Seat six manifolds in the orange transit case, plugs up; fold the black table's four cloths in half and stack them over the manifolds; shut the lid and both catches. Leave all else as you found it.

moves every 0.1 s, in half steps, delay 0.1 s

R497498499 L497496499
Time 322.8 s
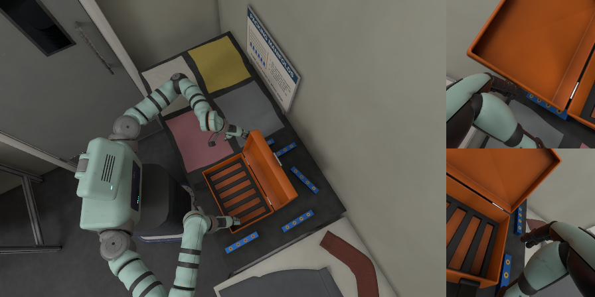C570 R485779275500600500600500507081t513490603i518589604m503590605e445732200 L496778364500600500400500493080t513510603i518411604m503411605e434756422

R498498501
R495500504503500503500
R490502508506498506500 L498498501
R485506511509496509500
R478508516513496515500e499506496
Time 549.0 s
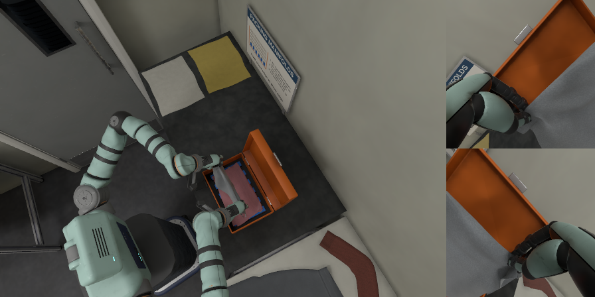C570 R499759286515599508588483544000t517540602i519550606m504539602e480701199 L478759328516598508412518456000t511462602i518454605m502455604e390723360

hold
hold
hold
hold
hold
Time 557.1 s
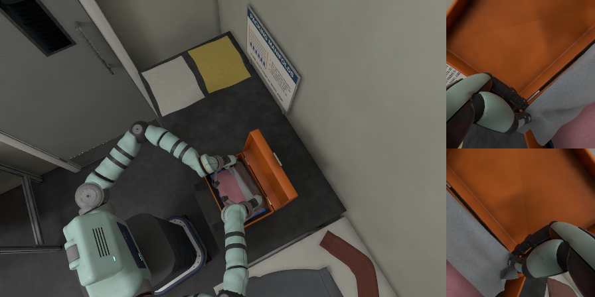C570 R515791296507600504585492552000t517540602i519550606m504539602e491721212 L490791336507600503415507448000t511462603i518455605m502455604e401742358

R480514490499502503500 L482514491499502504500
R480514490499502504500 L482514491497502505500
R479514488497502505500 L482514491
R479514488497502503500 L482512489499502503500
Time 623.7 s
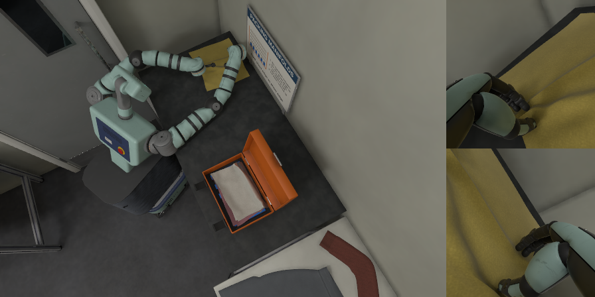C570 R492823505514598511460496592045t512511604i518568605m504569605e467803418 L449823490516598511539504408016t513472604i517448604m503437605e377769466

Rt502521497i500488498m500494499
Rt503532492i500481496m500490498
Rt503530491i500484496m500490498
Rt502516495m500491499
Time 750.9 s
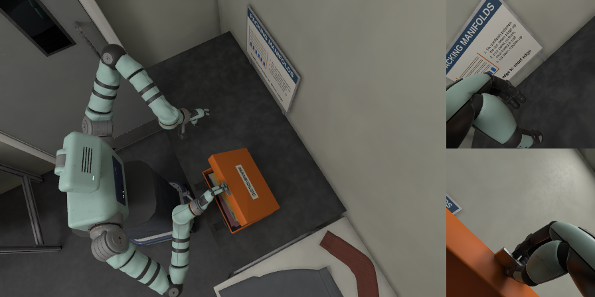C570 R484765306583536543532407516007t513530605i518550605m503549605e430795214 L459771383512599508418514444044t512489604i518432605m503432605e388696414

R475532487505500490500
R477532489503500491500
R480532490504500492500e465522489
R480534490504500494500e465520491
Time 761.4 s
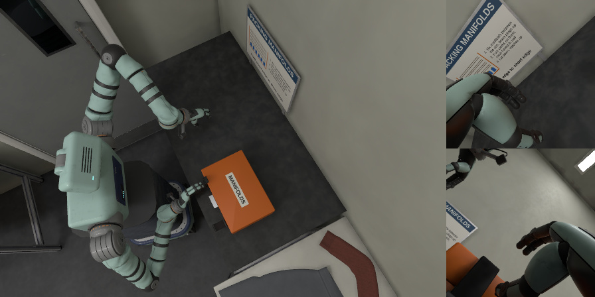C570 R456793311583521551518402511055t513505604i518573606m503573605e398817215 L459771383512599508418514444044t512489604i518432605m503432605e388696414

R521522438501504497500
R521520438
R521520438500504500500
R526518439500506500500
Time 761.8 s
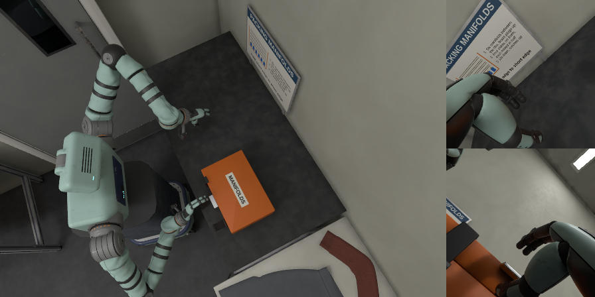C570 R461799298585520549517402510055t513505604i518573606m503573605e395810204 L459771383512599508418514444044t512489604i518432605m503432605e388696414

R526514441500506500500e496470470
R528510444500506500500e501470472
R527508449
R525502454
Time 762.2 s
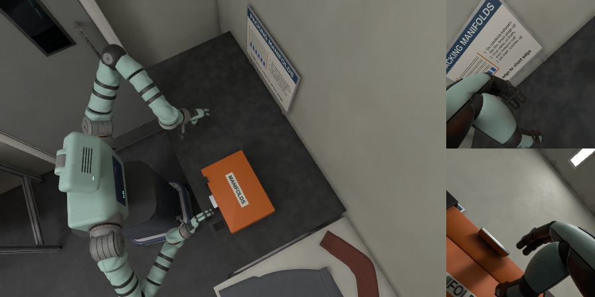C570 R467802284586520547518402510055t513505604i518573606m503573605e393802196 L459771383512599508418514444044t512489604i518432605m503432605e388696414

R522500459
R518498466500502500500
R516496472
R511496482
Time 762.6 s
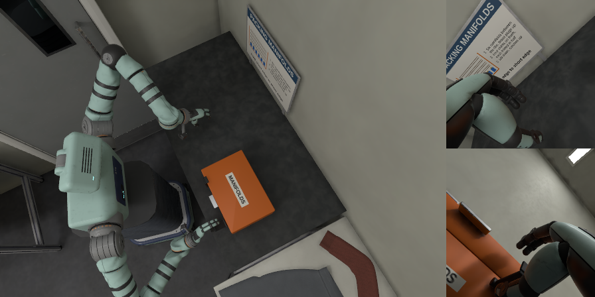C570 R473803275586520546518402509055t513505604i518573606m503573605e393797192 L459771383512599508418514444044t512489604i518432605m503432605e388696414

R507498489
R503498495
hold
hold
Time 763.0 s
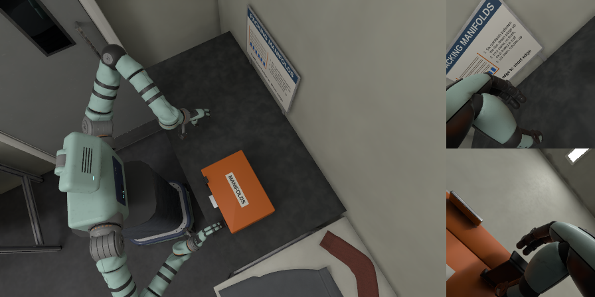C570 R475803272587520546518402509055t513505604i518573606m503573605e393796191 L460771383512599508418514444044t512489604i518432605m503432605e388696414

hold
hold
hold
R497496503
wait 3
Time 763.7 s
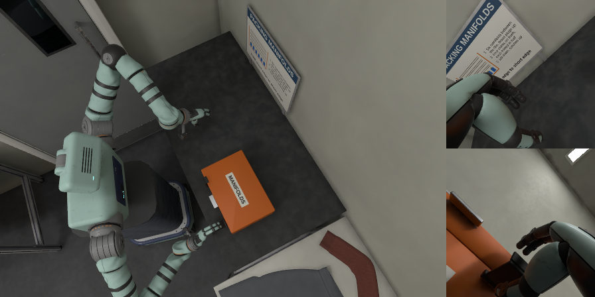C570 R475803272587521545518402509055t513505604i518573606m503573605e393796191 L459771383512599508418514444044t512489604i518432605m503432605e388696414

R495492497
R492486496500502500500
R493484498
R496480501
R501478502
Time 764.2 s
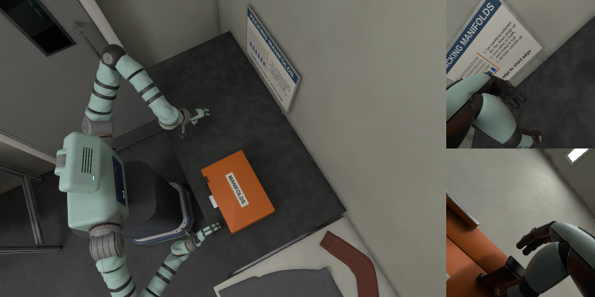C570 R474801272587521545519402509055t513505604i518573606m503573605e393795191 L459771383512599508418514444044t512489604i518432605m503432605e388696414

R501478502
R503478503
R506478504
R506478504499500498500
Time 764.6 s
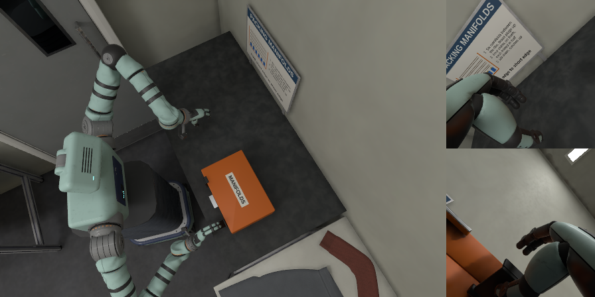C570 R475797272587521545519402509056t513505604i518573606m503573605e393794190 L460771383512599508418514444044t512489604i518432605m503432605e388696414

R508480506
R509482508
R509484508
R509486508
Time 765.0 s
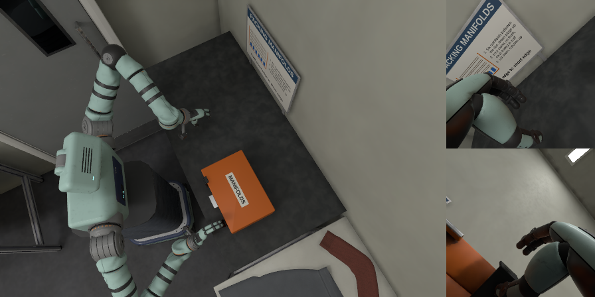C570 R477794273587520545518402509056t513505604i518573606m503573605e395793190 L459771383512599508418514444044t512489604i518432605m503432605e388696414

R511488507
R508490506
R506492506
R506492504
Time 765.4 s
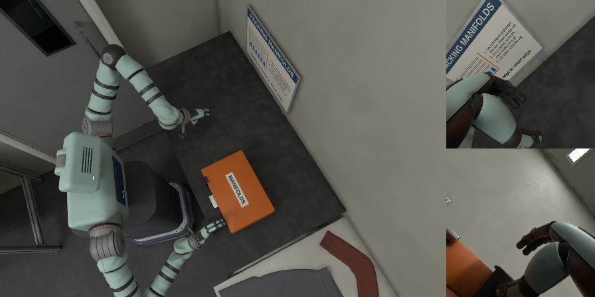C570 R479792274587520545518402509056t513505604i518573606m503573605e398794191 L459771383512599508418514444044t512489604i518432605m503432605e388696414

R506494504e513496502
R505496503
R503496503
R504496505
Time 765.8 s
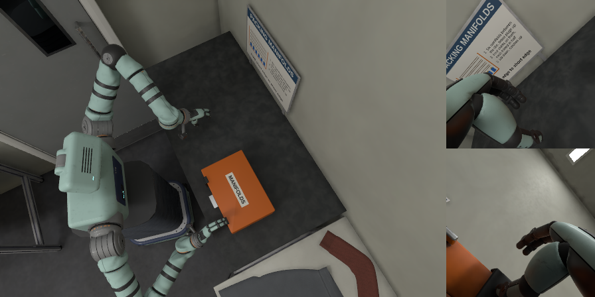C570 R481791275587520545518402509056t513505604i518573606m503573605e400794192 L459771383512599508418514444044t512489604i518432605m503432605e388696414

R506496504
hold
R506498504
hold
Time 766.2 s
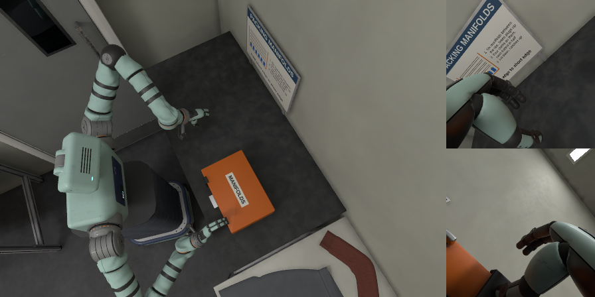C570 R481791275587521545518402510057t513503604i518573606m503573605e400794192 L459771382512599508418514444044t512489604i518432605m503432605e388696413

Rt500503501
hold
Rt500504501
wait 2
R505498503i500501500m500501500 Lt500502500i500498500m500498500
R500498500t500502500i500502500m500502500 Lt500503500
R494496496 Lt500505500i500496500m500496500
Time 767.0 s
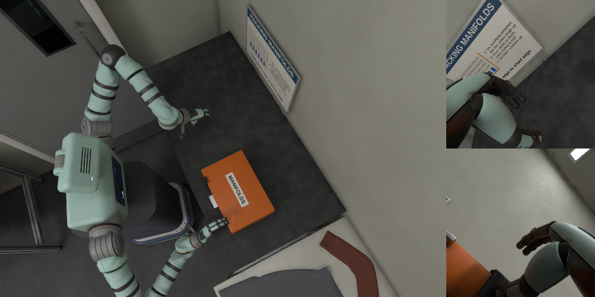C570 R481791275587521545519402510057t513504605i518573606m503573605e400793192 L459771382512599508418514444044t512489604i518432605m503432605e388697413

R486494490t500499500i500503500m500503500 Lt501502500i500498500m500498500
R479490482t500498500 Lt501505500i500495500m500495500
R477488476t500496500i500503500m500503500 Lt500502500i500498500m500498500
R480486471t500495500i500503500m500503500 Lt500506500i500494500m500494500
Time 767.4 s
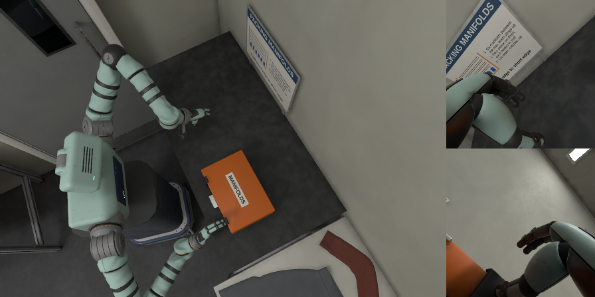C570 R479790273587521545518402510060t513504605i518576606m503576605e397791190 L460771383512599508418514444052t513493604i518428605m503428605e388696414

R485482467 Lt500502500i500498500m500498500
R492480463t500495500i500504500m500504500 Lt500506500i500494500m500494500
R496478461 Lt500502500i500498500m500498500
R497476461t500495500i500505500m501505500 Lt500507500i500494500m500494500
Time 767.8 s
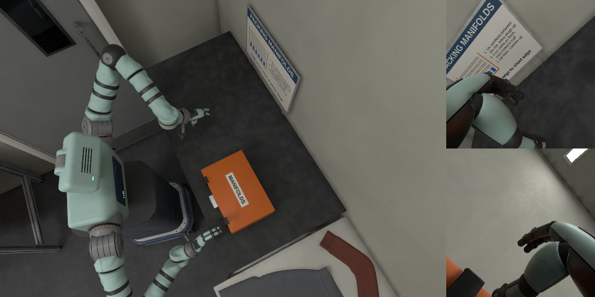C570 R476787265587521545518402510068t513499605i518580606m503580605e393784185 L459771383512599508418514444061t513497604i518423605m503424605e388696414

R497474459e489450480 Lt500503500i500498500m500498500
R497474459t500496499i500504499m500505500e490448482 Lt500507500i500494500m500493500
R497476461t500497499e485458486 Lt500502500i500498500m500497500
R497478465t500496499i500503499m500504500 Lt500506499i500494499m500493500
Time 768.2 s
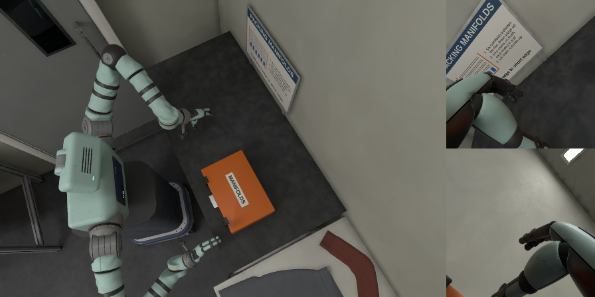C570 R476782256587521545518402510079t513494605i518585605m504585605e389773180 L459771383512599508418514444073t513504605i518418606m503418605e388696414

R497482472t500498500m500502500 Lt500502499i500497499m500497500
R496486480t500498500i500502500m500503500 Lt500505499i500495499m500495500
R496490489
Rm500501500
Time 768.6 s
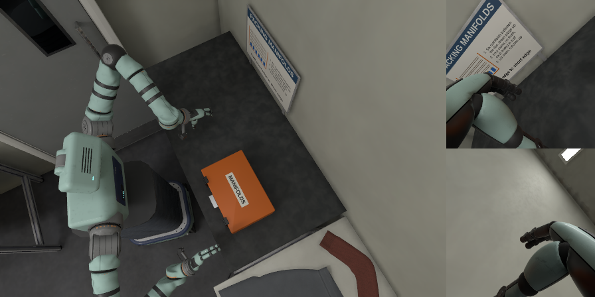C570 R476779250587521545518402510081t513490604i518589604m503589606e386766178 L459771383512599508418514444080t512508604i518413605m503413605e388696414

hold
R498496501
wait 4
L499498503
hold
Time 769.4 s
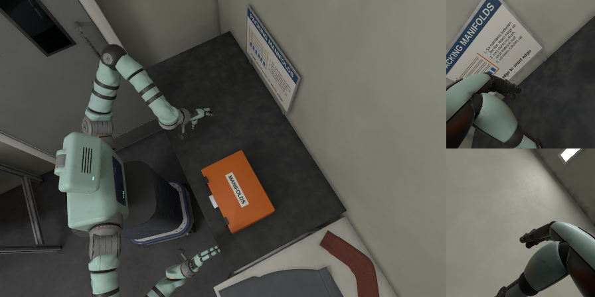C570 R476778249587520545518402509081t513490603i518587605m503590606e386766178 L460771383512599508418514444080t512511603i518411604m503410605e388696414

hold
hold
hold
hold
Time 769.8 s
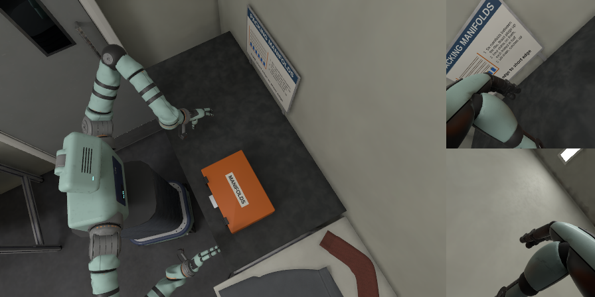C570 R476778249587520545518402509081t513490603i518587605m503590606e386766178 L460771383512599508418514444080t512511603i518411604m503410605e388696414

hold
hold
hold
hold
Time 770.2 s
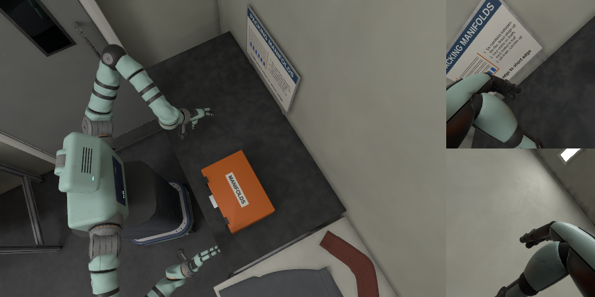C570 R476778249587520545518402509081t513490603i518587605m503590606e386766178 L460771383512599508418514444080t512511603i518411604m503410605e388696414

done
